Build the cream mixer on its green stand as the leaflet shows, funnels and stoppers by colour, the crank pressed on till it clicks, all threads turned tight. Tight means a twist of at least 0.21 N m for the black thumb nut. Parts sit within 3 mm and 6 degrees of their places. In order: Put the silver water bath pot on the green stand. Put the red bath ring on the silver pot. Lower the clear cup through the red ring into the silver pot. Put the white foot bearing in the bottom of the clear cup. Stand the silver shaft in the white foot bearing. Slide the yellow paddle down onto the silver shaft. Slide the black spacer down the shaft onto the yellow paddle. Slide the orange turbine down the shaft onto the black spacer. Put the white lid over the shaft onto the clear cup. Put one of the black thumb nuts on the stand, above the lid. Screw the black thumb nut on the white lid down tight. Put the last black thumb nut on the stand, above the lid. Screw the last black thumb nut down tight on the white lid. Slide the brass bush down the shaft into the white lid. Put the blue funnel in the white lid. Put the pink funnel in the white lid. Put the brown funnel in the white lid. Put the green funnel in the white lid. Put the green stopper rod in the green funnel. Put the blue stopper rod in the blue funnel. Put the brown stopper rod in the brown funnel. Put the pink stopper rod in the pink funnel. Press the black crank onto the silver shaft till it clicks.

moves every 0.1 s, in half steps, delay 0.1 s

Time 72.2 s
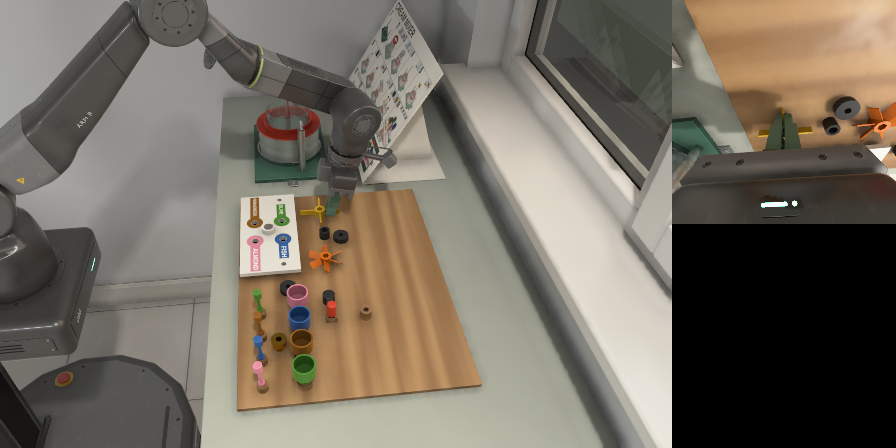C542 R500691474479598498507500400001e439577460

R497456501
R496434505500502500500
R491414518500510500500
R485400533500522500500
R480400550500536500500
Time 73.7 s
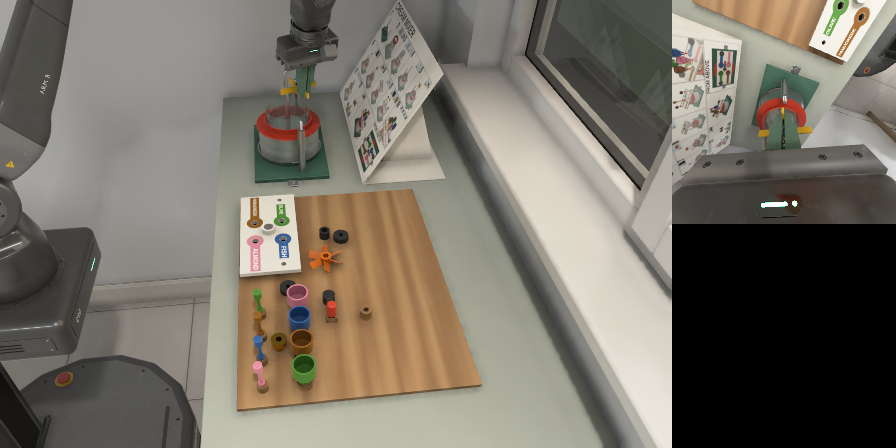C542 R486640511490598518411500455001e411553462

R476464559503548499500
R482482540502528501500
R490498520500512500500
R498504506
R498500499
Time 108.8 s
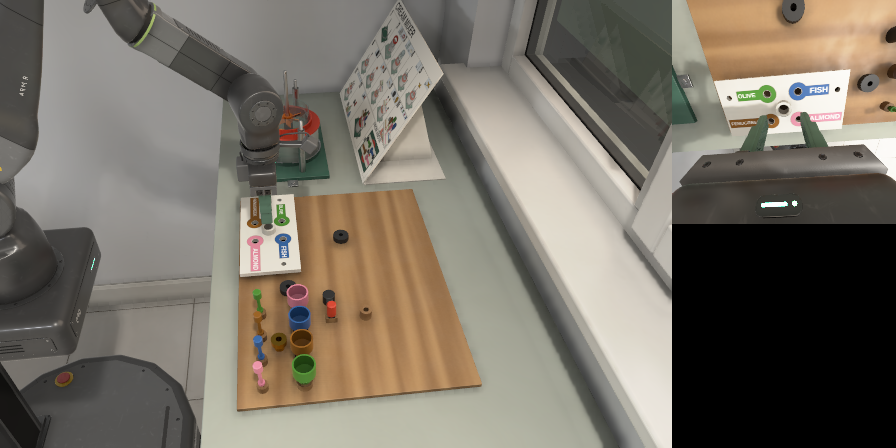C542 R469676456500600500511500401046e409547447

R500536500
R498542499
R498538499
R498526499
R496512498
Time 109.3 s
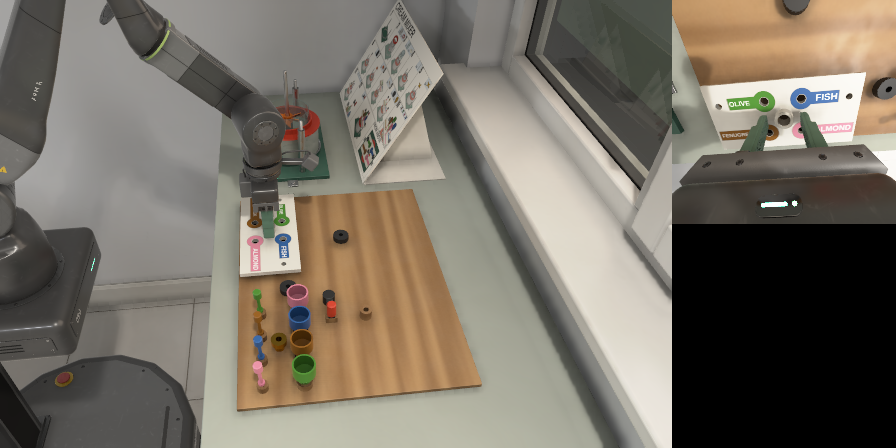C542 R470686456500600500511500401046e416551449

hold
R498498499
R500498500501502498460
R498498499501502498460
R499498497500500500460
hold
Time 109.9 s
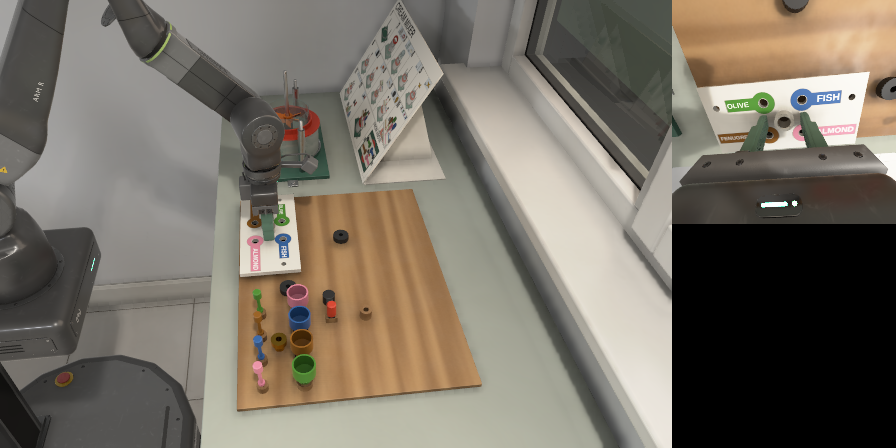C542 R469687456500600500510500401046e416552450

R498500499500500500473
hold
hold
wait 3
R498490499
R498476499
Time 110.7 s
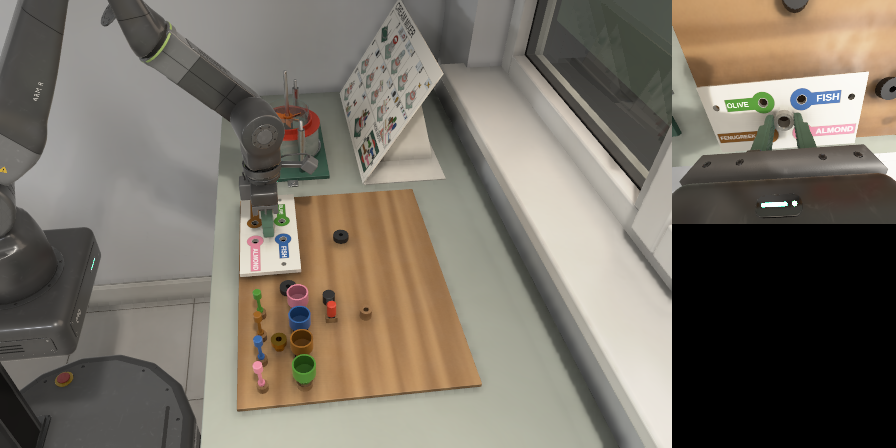C542 R469686456500600500511500401027e416552450

R500450506
R500428517
R499412534
R499406549
R498408562
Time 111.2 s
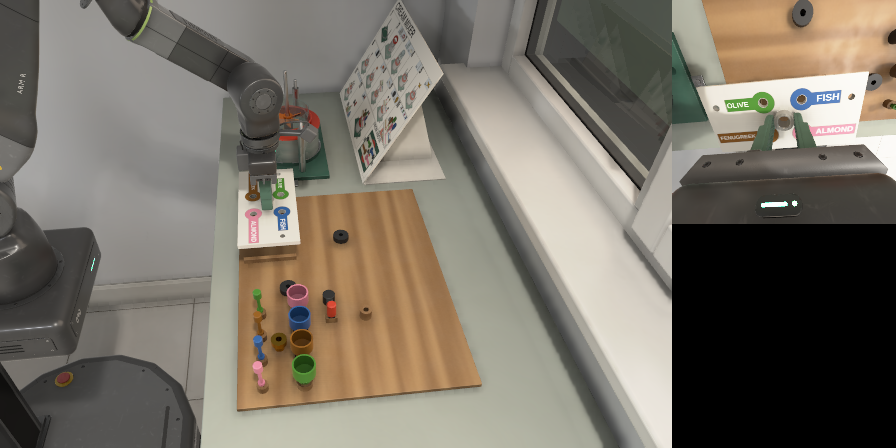C542 R469670461500600500510500401027e407546448

R499412566
R497416570
R497416570
R499416571
R499418571
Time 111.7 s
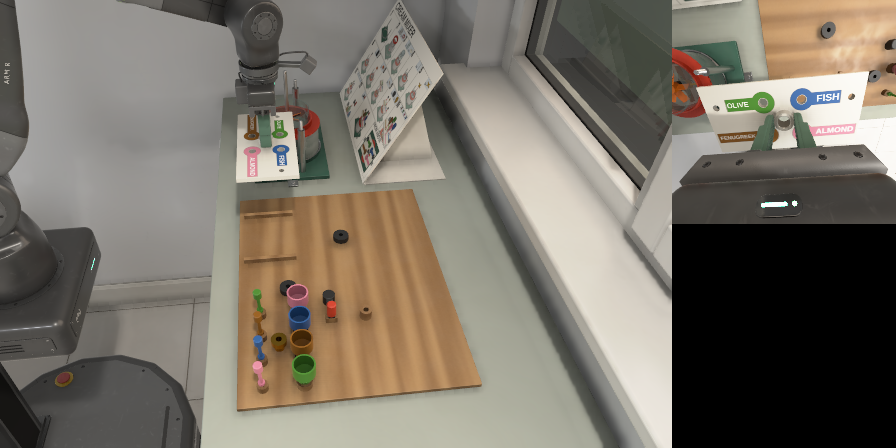C542 R469647480500600500511500401027e396541449

R498426564
R498438553
R499464534
R499486519
R500498506
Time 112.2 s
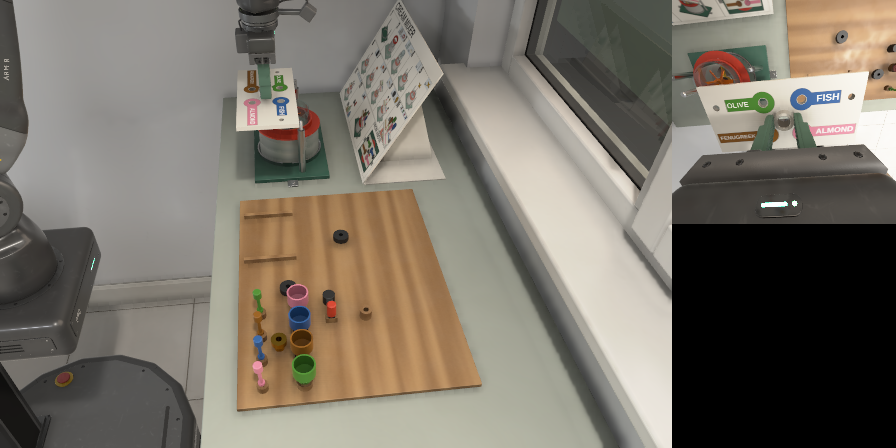C542 R469632494500600500511500401027e393541452

hold
hold
hold
hold
hold
R497498497
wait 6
R501496513
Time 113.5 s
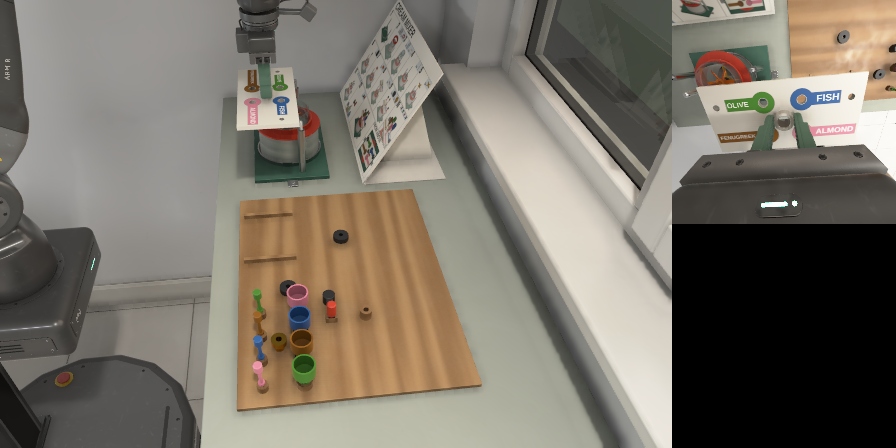C542 R469632494500600500511500401027e393541452

R503498534
R507500561
R510498582
R513498594
R515498597
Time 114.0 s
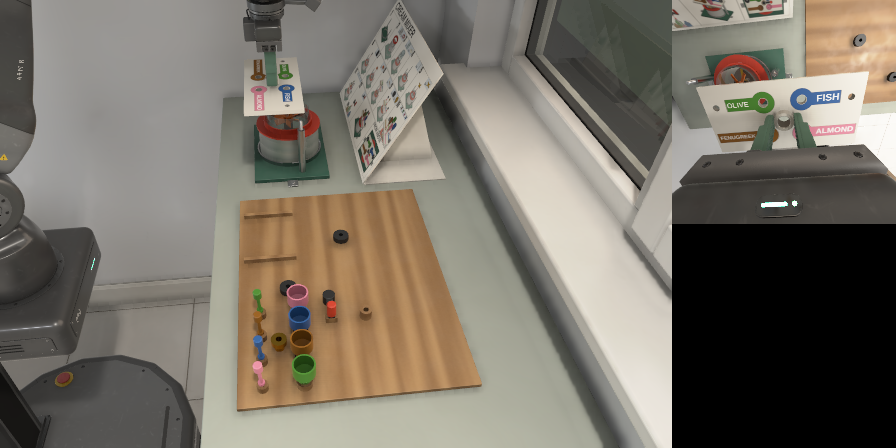C542 R471632509500600500511500401027e397545459

R515500597
R512500591
R507504572
R505508547
R504516523
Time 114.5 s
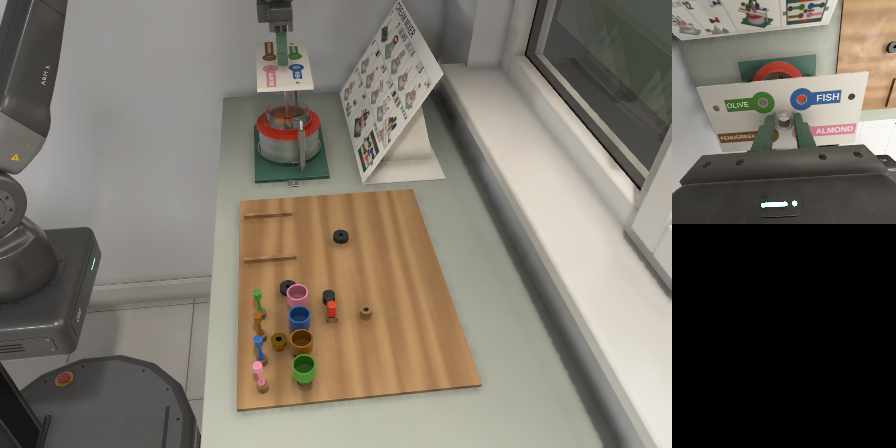C542 R475634533500600500511500401027e403555475

R501522509
R498524499
R497528497
R497536497
R499546497
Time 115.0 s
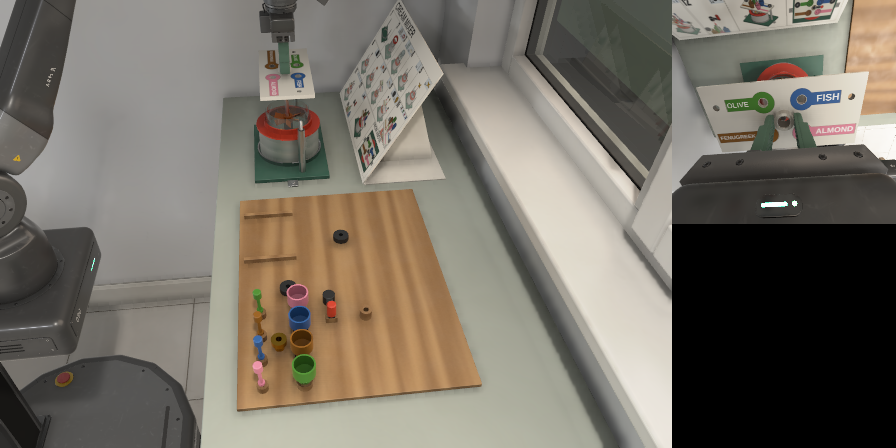C542 R475641535500600500511500401027e405558478

R499554497
R499558497
R497546497
R499530497
R499520497
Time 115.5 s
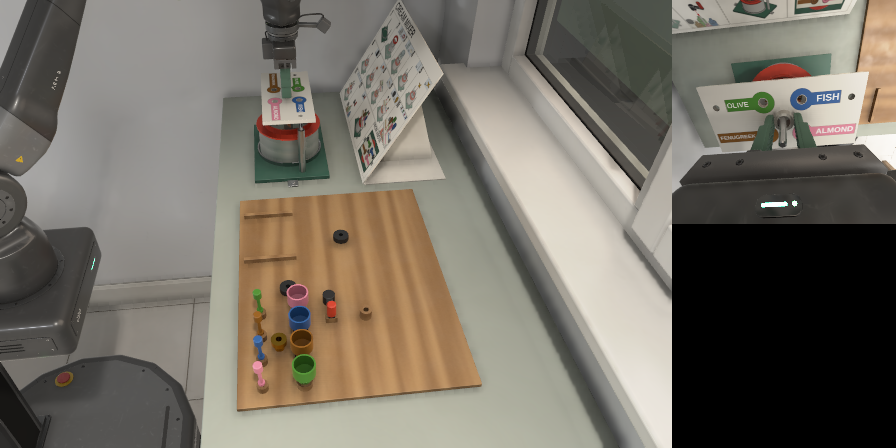C542 R475655535500600500511500401027e408562481

R499522497
R498520499
R498518499
R497508497
hold
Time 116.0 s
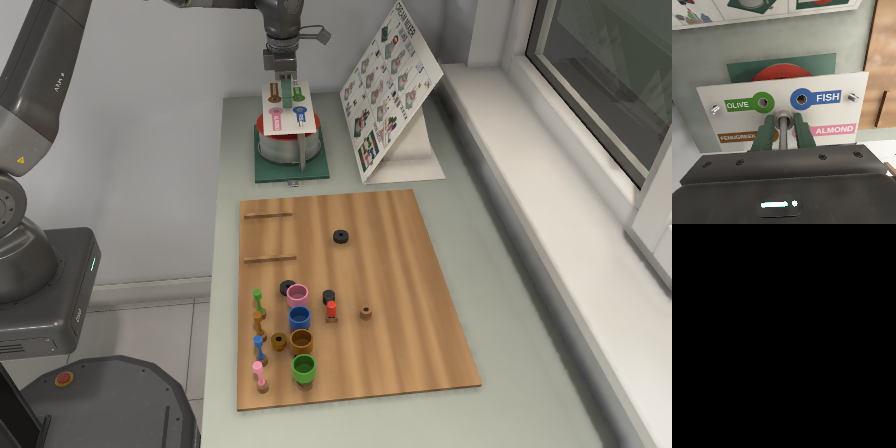C542 R476661535500600500511500401027e409564482

hold
hold
R498498499500500500513
hold
hold
R499498497
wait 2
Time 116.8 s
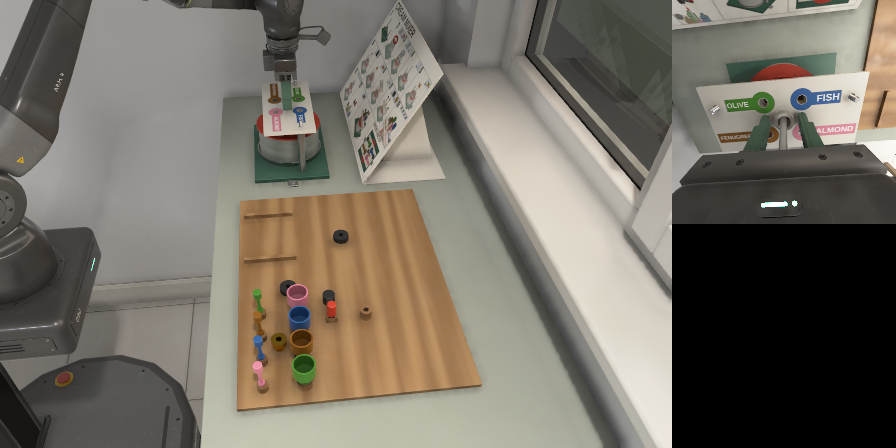C542 R476661535500600500511500401040e409564482

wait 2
R499476497
R499450497
R497422497
R496410498
R497410497
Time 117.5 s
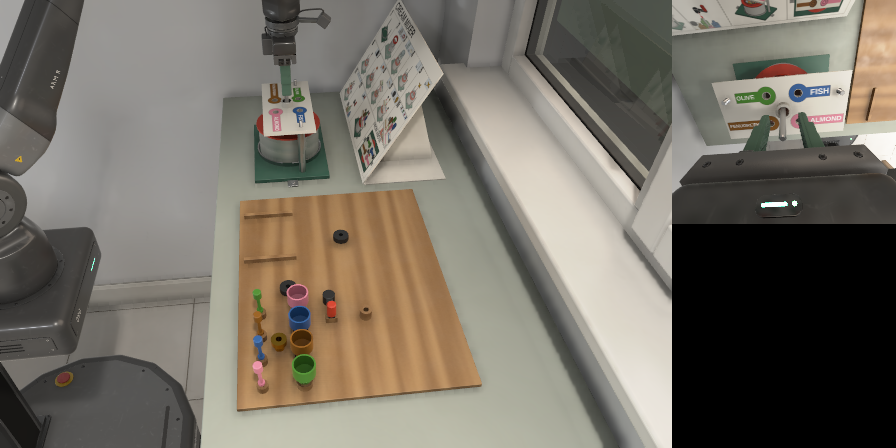C542 R476649535500600500511500401040e407561480

R502424490
R511450468
R519478443500500500506
R527500418
R530512404
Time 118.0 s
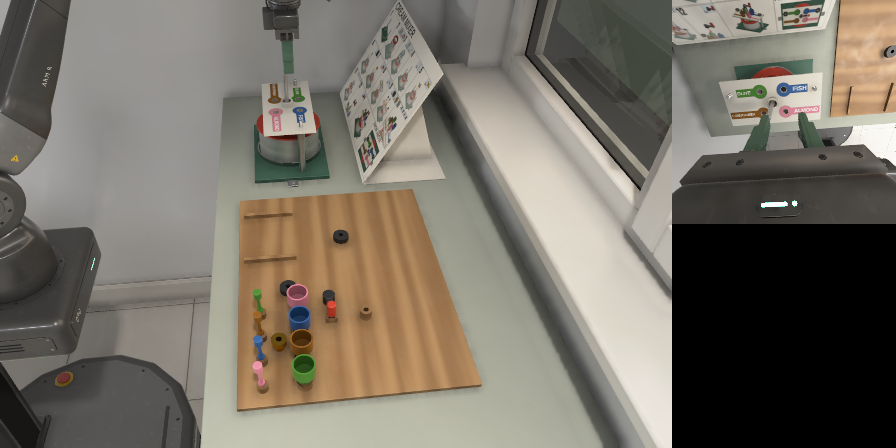C542 R479636526500600500511500401040e405556474

R532520401
R531524403
R533530403
R533532403
R532536405
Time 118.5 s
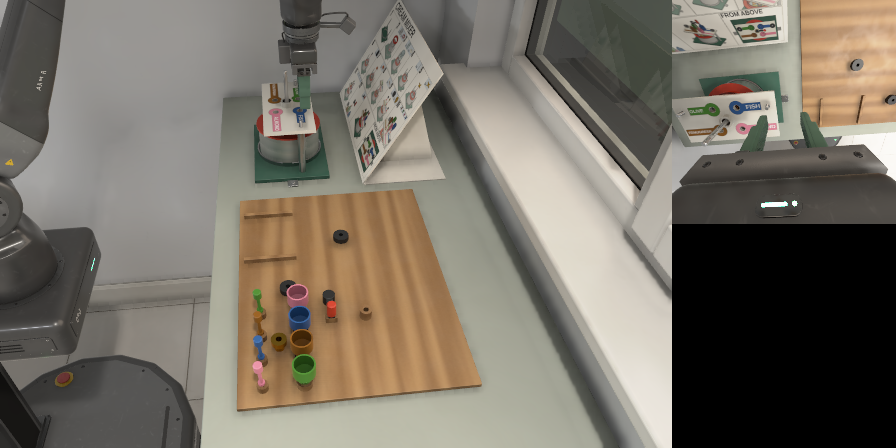C542 R488643501500600500511500401046e409552463

R530538406
R530544406
R531546409
R529552413
R528556416
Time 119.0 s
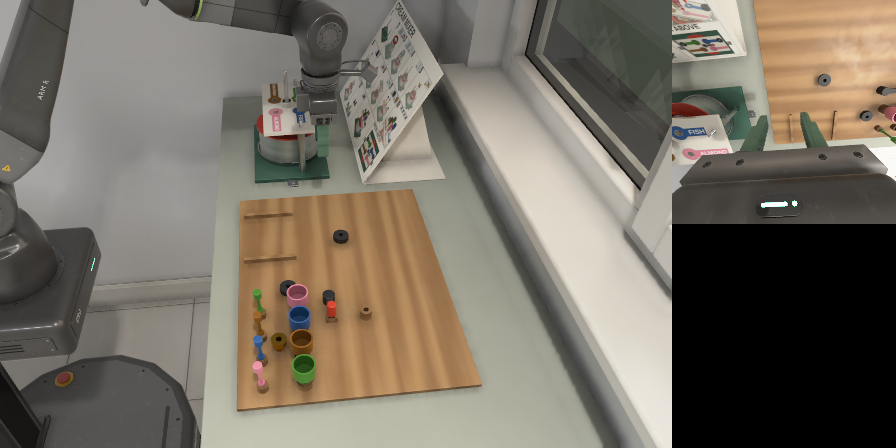C542 R497655476500600500511500401046e416553454

R527562418
R525566424
R521570433
R517566447
R512552466
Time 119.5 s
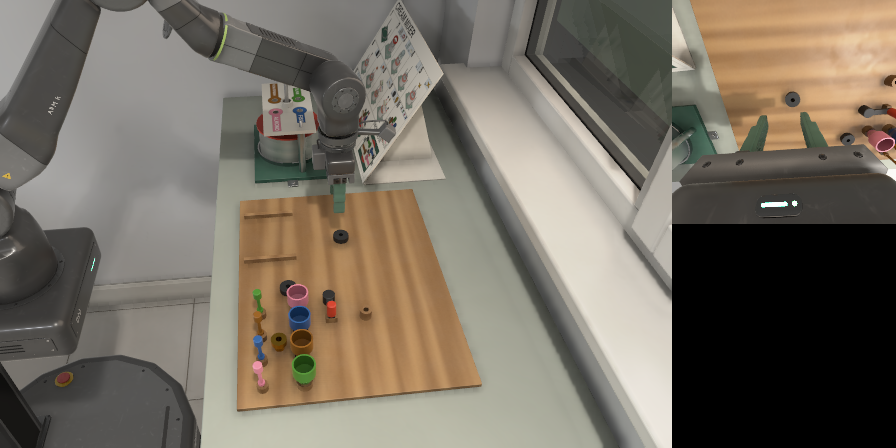C542 R504673456500600500511500401046e427560448

R505534483
R499514493
hold
hold
hold
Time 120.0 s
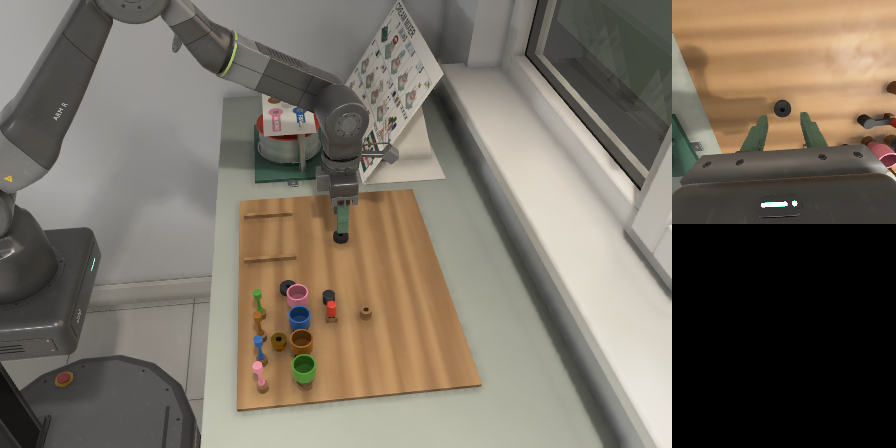C542 R505679453500600500511500401046e432563447

hold
hold
R499498502
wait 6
R498512499
R498528499
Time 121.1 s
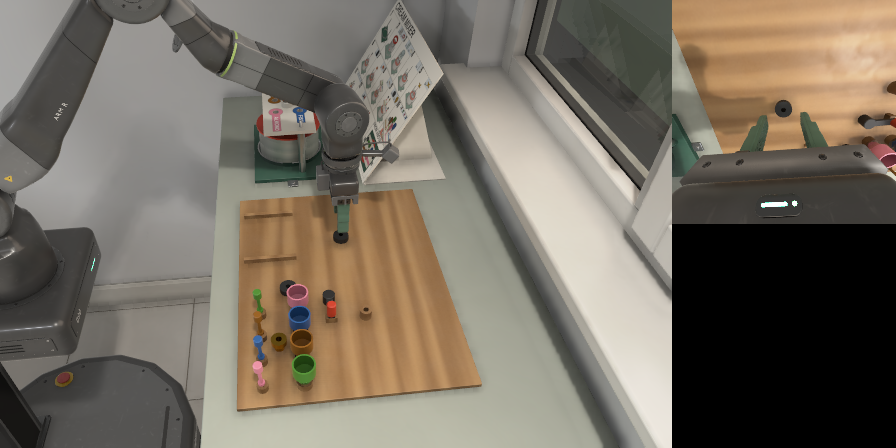C542 R505679453500600500511500401046e432563447

R498540499
R498544499
R498540499
R500528500
R498512499
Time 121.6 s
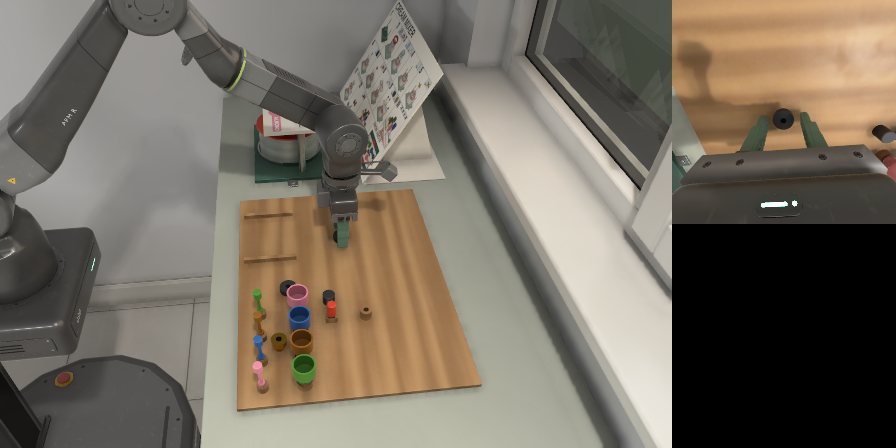C542 R505690453500600500511500401046e436568448

R498502499
hold
R498498499500500500460
R498498499500500500460
R500498500500500500460
R500498500500500500464
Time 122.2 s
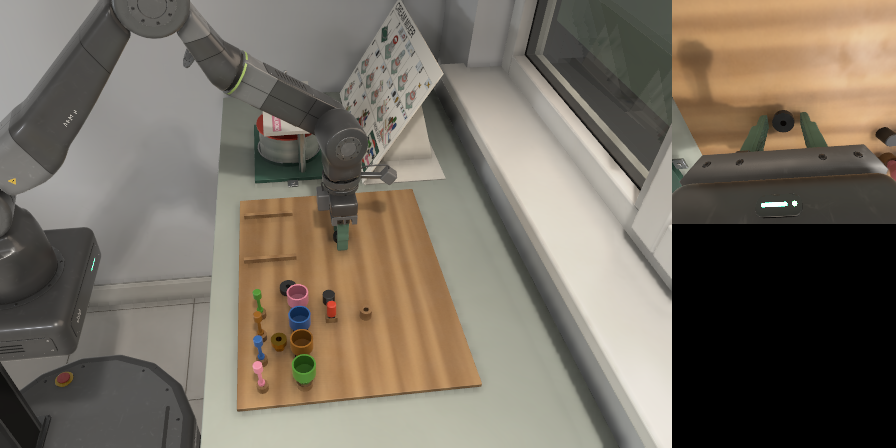C542 R505691453500600500511500401029e437569449

hold
hold
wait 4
R498488499
R497476503
R500454517500494500500
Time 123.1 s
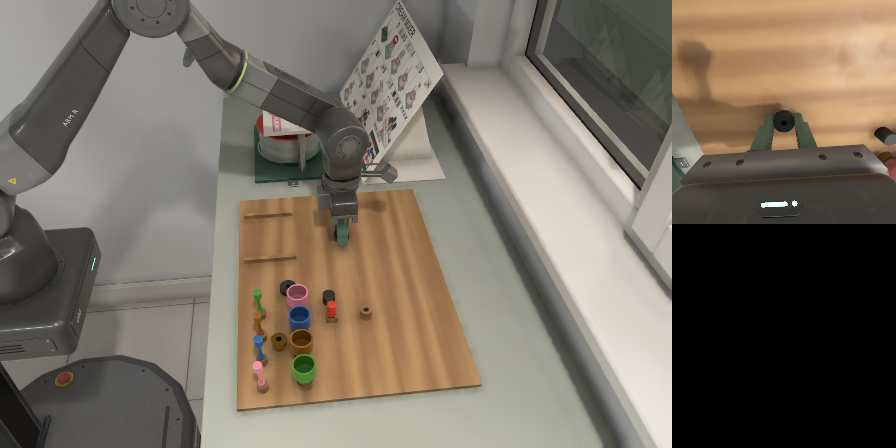C542 R505689453500600500511500401028e437569449

R500436537500488500500
R500426563500478500500
R499424586500466500500
R497430598500454500500
R493434601500448500500
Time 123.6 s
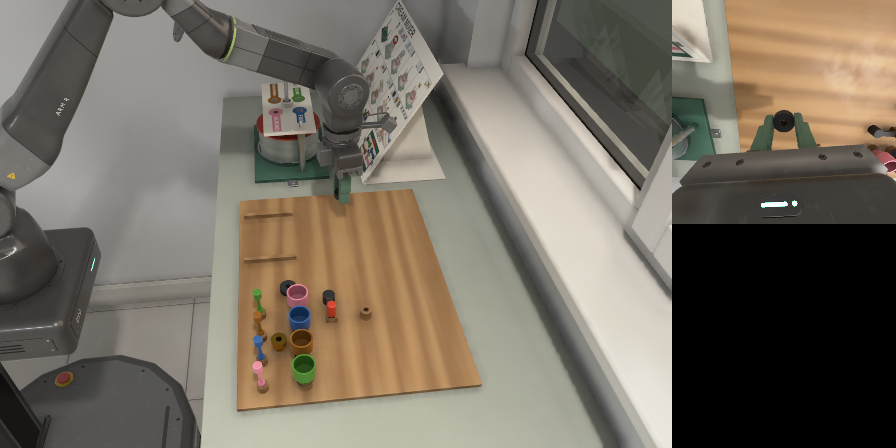C542 R505672469500600500531499405028e430563453

R490440604502442501500
R487444605502436501500
R484448608500432500500
R480450608500430500500
R475454609500426500500
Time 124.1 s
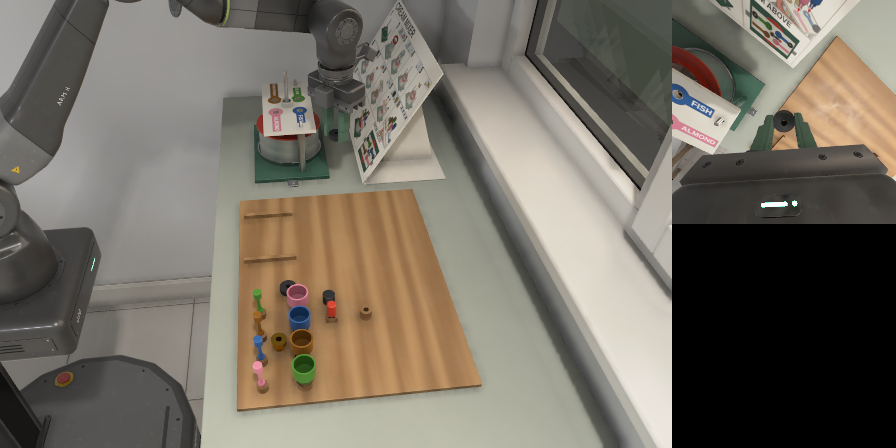C542 R502657498500600500578500438028e423563464

R473456608502424501500
R469460608502424501500
R462466608500424500500
R458472608501426498500
R454478609502430501500
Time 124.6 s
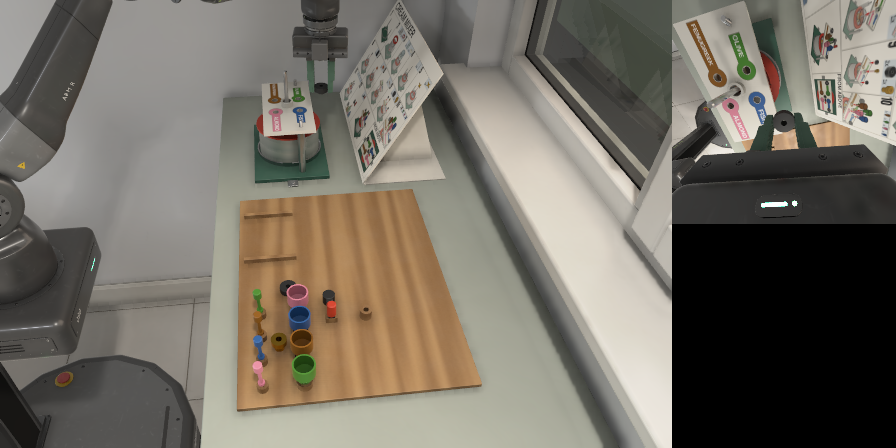C542 R494647527500600499600500503028e418567477

R450488607502434501500
R449498604500440500500
R449512594501452498500
R454524581502464501500
R468526552502480501500
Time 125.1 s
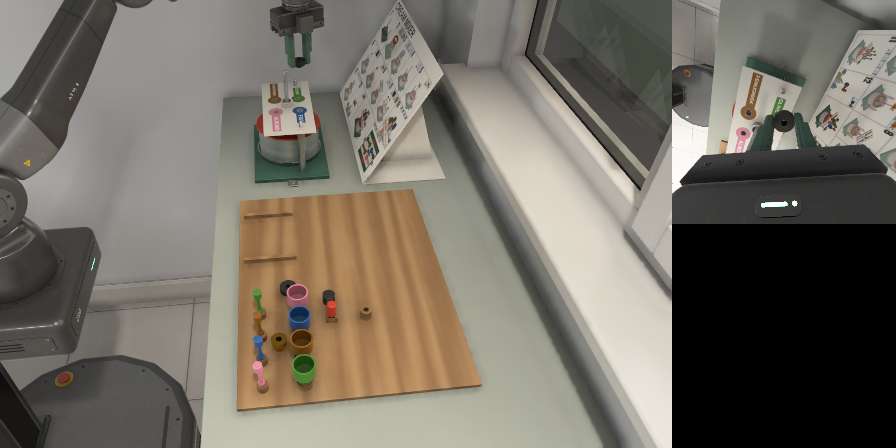C542 R481647555500600499584500554028e413576492

R484524524
R493512506
R496502498
hold
hold
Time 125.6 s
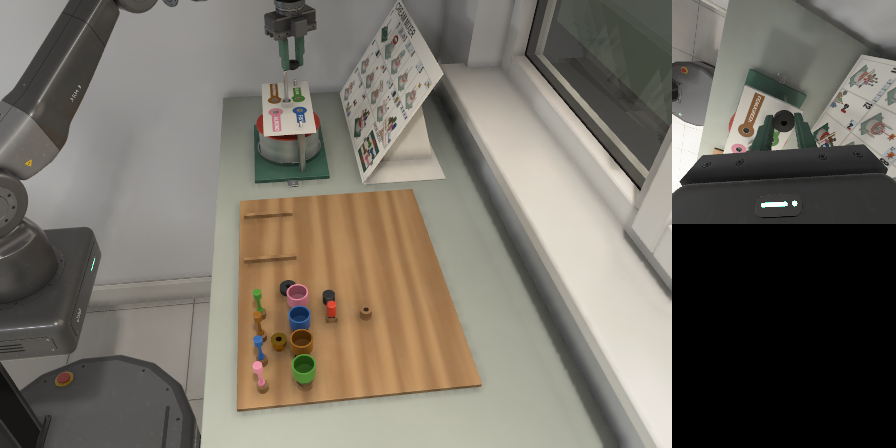C542 R478651561500600500581500559028e411580497

hold
hold
hold
R500498496
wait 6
R500508494
R503522488
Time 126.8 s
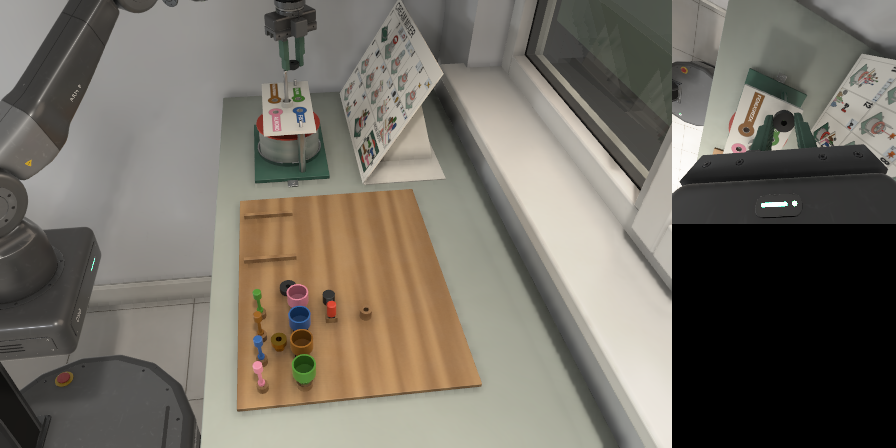C542 R478651560500600500581500559028e412580497

R505528489
R502526494
R499524497
R496520498
R497510497
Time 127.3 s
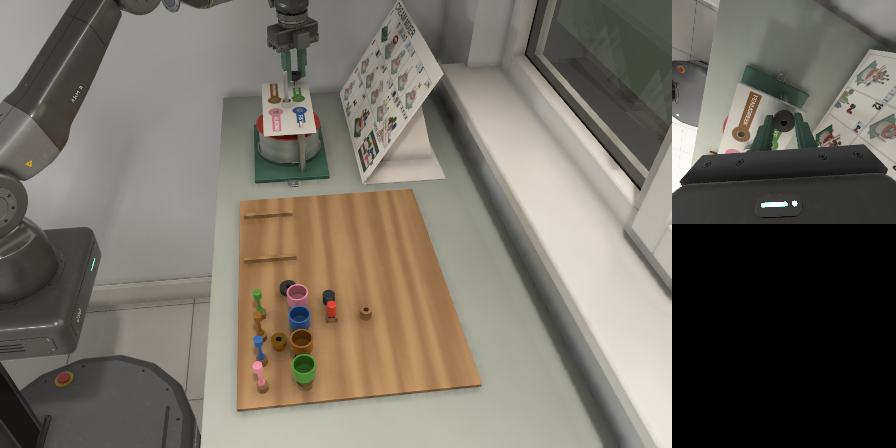C542 R479658559500600500581500559028e413580497

hold
R497498497
hold
R497498497500508500500
R497498497500546500500
R497498497500588500500
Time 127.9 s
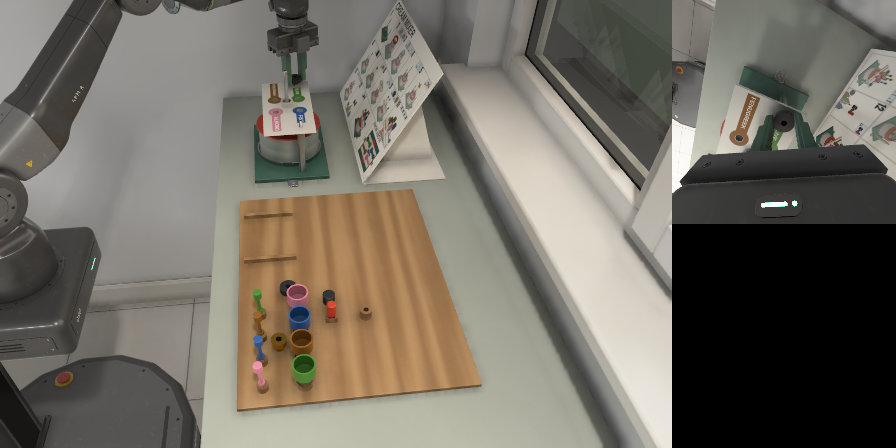C542 R479660559500600500582500557028e413581497

R497498497500608500500
R497498497500612500500
R497498497500612500500
R496498498500612500500
R496498498500614500500
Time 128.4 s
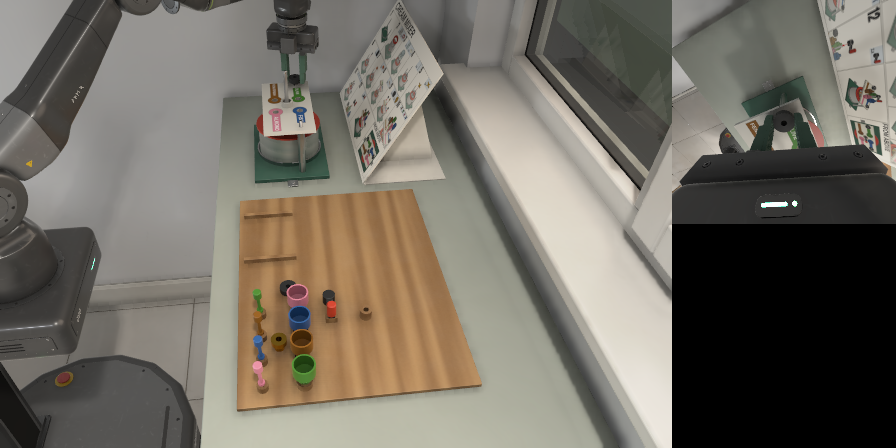C542 R479660559500600500595500469028e412581497

R496498498500614500500
R497498497502612501500
R497498497502612501500
R497498497500614500500
R496498498500614500500
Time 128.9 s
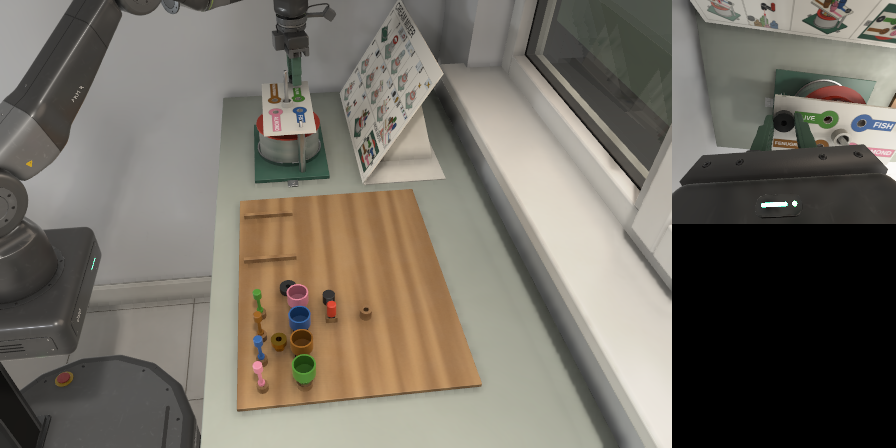C542 R479660559500600500521500402028e412581497

R496498498502612501500
R496498498502612501500
R497498497502612501500
R497498497502614501500
R499498497500614500500
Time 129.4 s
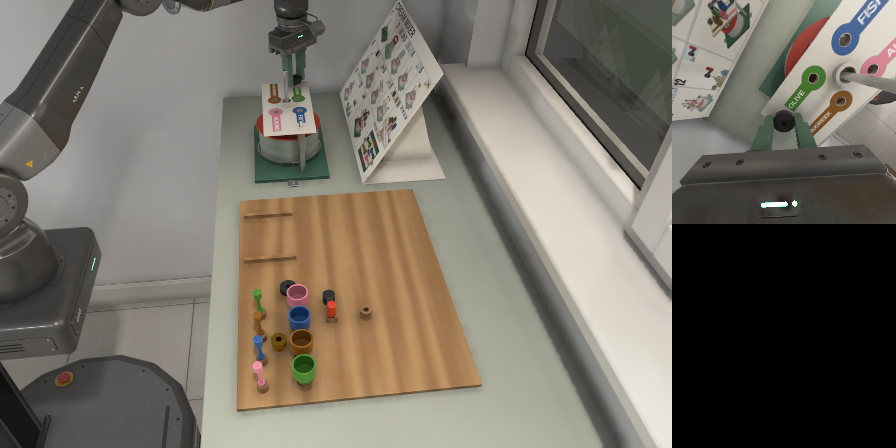C542 R479660559500600500426500433028e413581497

R497498497500612500500
R497498497501612498500
R497498497500606500500
R497498497500566500500
R497498497501524498500
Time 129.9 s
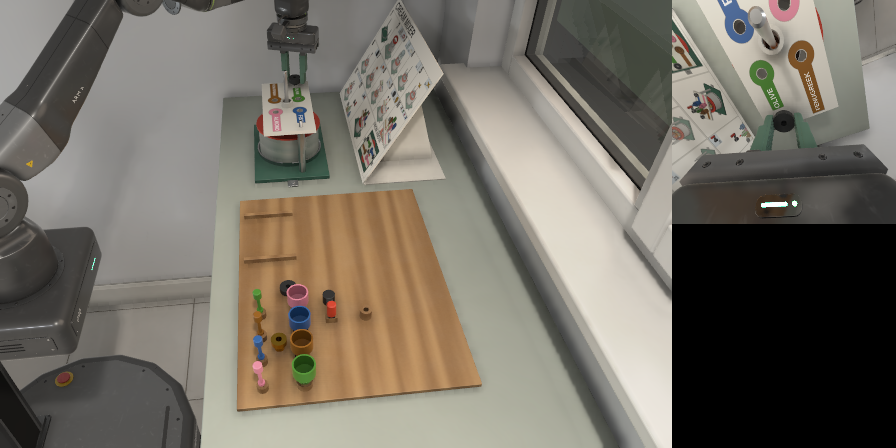C542 R479660559500600500404500529028e413581497

hold
R497498497500500500500
hold
hold
R497498497500500500510
R497498497500500500509
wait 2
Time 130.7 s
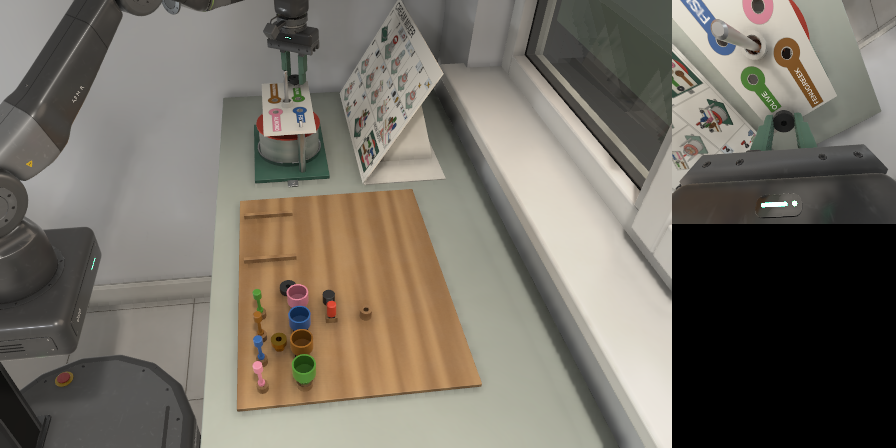C542 R479660559500600500408500540028e413581497

R499498497500490500500
R498498499500448500500
R498498499500404500500
R498498499501384498500
R499498497501380498500
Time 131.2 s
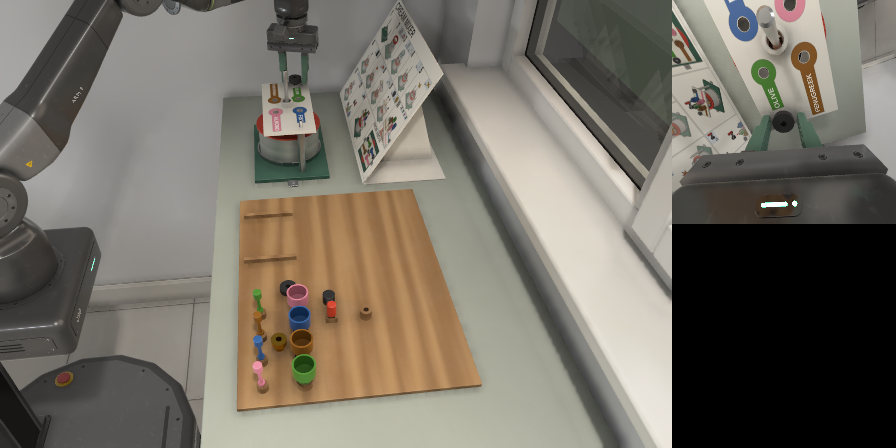C542 R479660559500600500400500504037e413581497

R497496497500380500500
R497496497500380500500
R499498497500380500500
R499498497500380500500
R499498497500378500500
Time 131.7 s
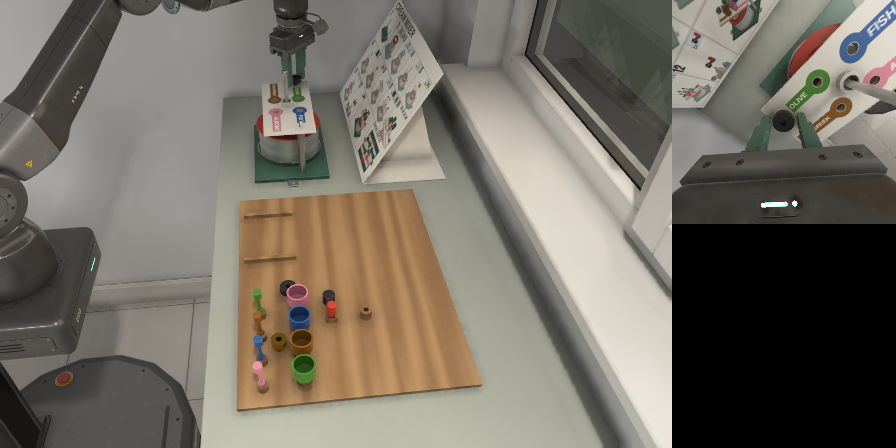C542 R479660559500600500452500412037e413581497

R497498497500378500500
R497498497500380500500
R499498497500380500500
R499498497501380498500
R499498497501380498500
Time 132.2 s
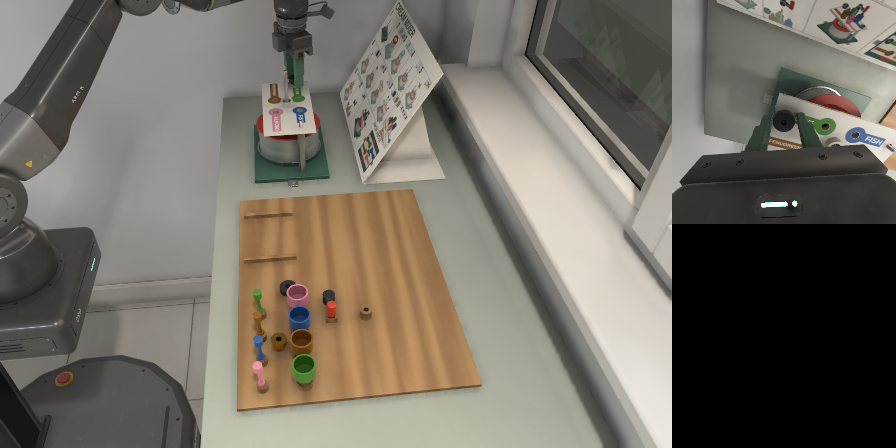C542 R479660559500600500558500418037e413581497

R498496499500378500500
R498498499498378499500
R499498497500380500500
R497498497500380500500
R499498497500380500500
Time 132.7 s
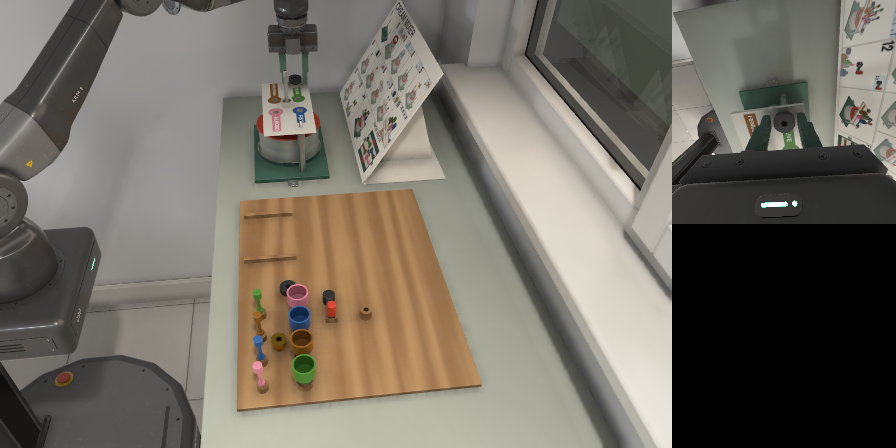C542 R479660559500600500599500516037e413581497

R498498499501378498500
R499498497501378498500
R497496497500380500500
R497498497500380500500
R499498497500380500500
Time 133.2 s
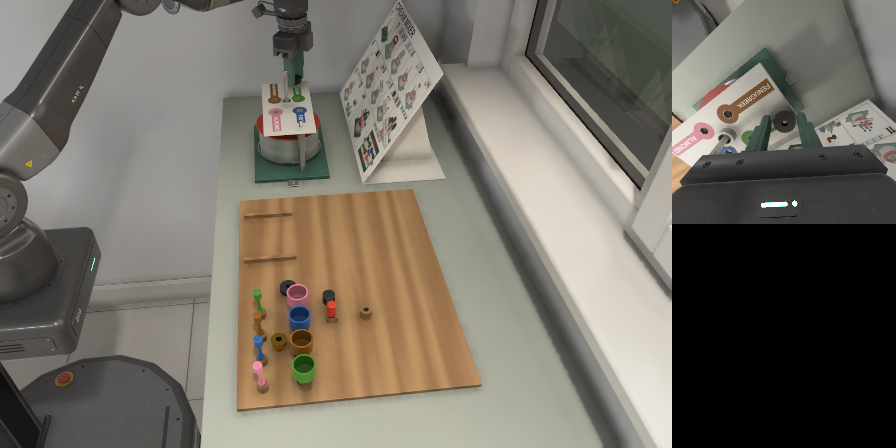C542 R479660559500600500529500596037e413581497

R499498497500380500500
R498498499500388500463
R498498499500428500500
hold
R499498497500496500500
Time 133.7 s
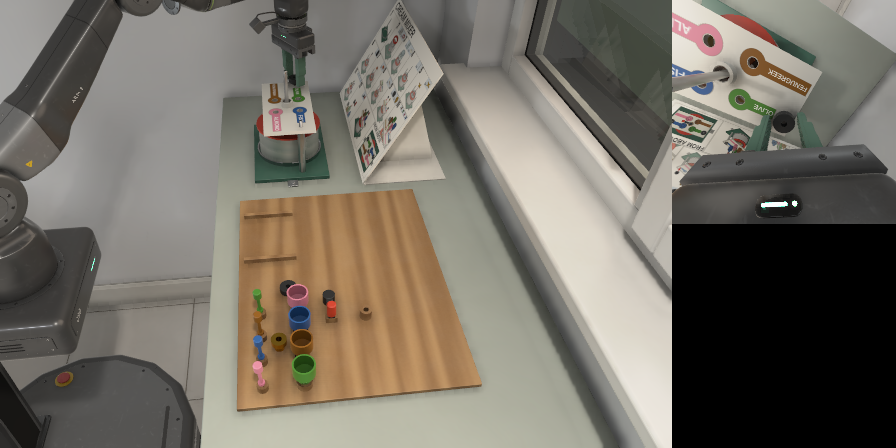C542 R479660559500600500437500578037e413581497

hold
hold
hold
hold
R497498497501550498500
R497498497501600498500
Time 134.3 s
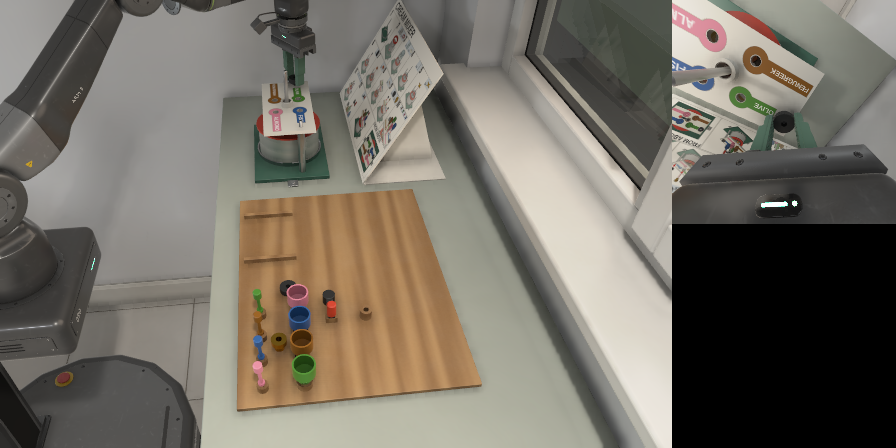C542 R479660559500600500439500579028e413581497

R499498497500618500500
R499498497500620500500
R499498497500622500500
R497498497500622500500
R497498497500620500500
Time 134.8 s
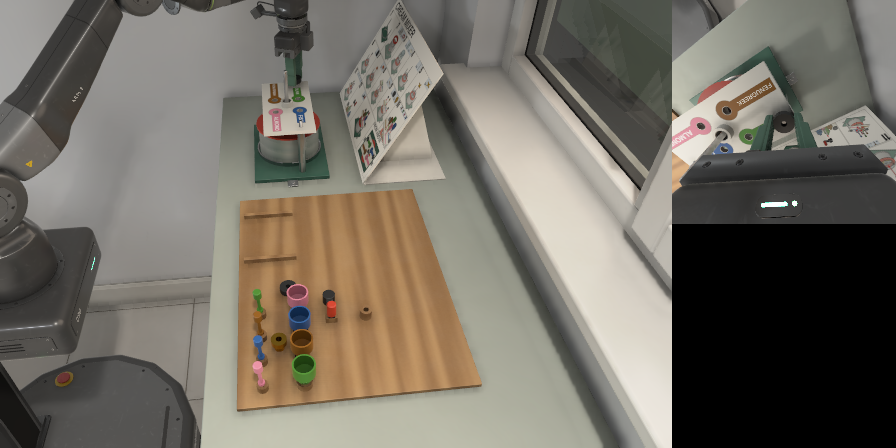C542 R479660559500600500542500591028e413581497

R497498497500620500500
R497498497500622500500
R498498495500622500500
R498498495500620500500
R498498495500620500500
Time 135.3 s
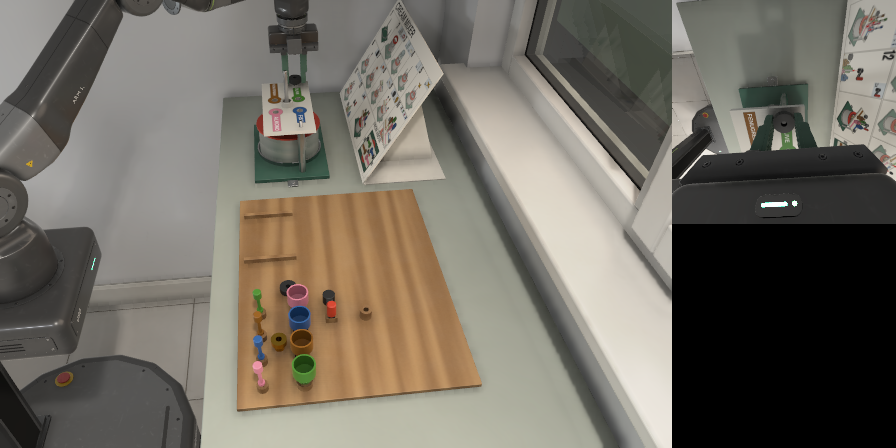C542 R479660559500600500600500502028e413581497

R497498497500620500500
R497498497500622500500
R497498497500622500500
R497498497500620500500
R497498497500620500500
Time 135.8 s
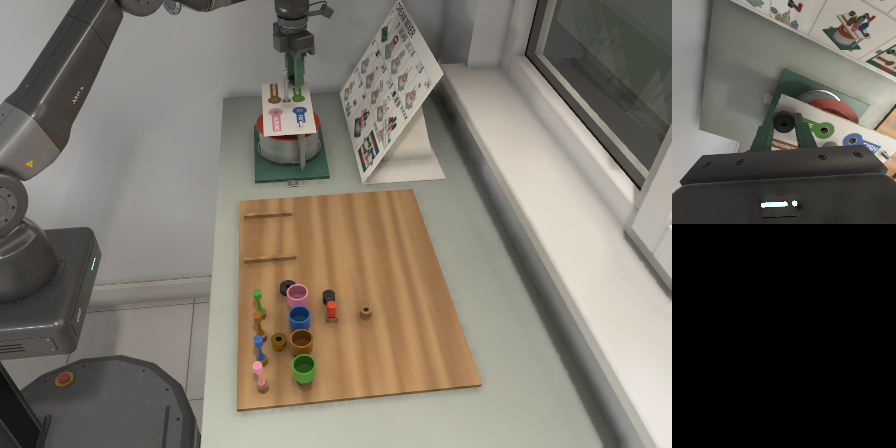C542 R479660559500600500545500411028e413581497

R497498497500622500500
R497498497500622500500
R497498497500620500500
R497498497500620500500
R497498497500620500500
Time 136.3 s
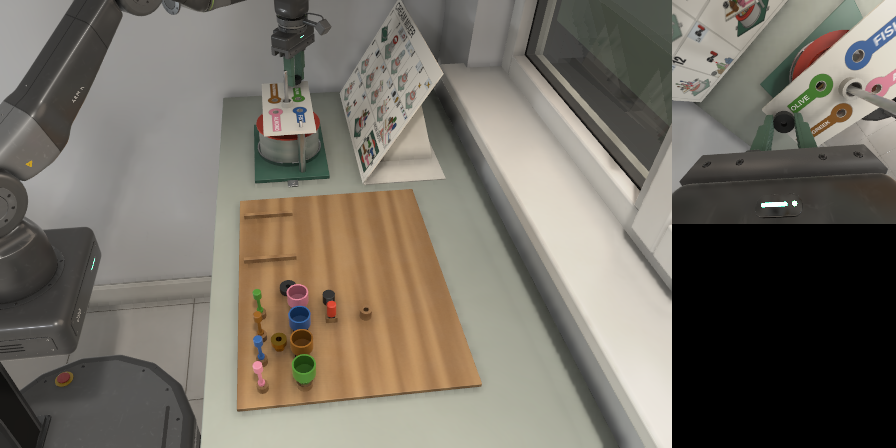C542 R479660559500600500440500420028e413581497

R497498497500620500500
R497498497500622500500
R497498497500622500500
R497498497500612500500
R497498497500570500500
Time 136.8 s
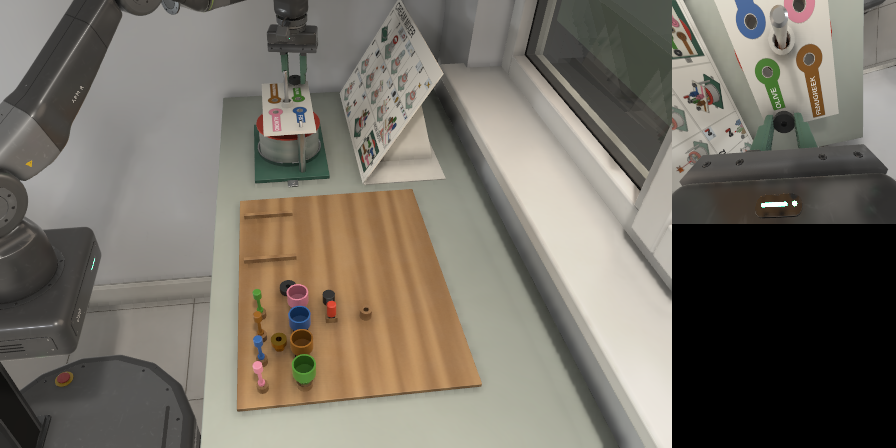C542 R479660559500600500402500519028e413581497

R497498497500526500500
hold
hold
R497498497500500500510
R497498497500500500508
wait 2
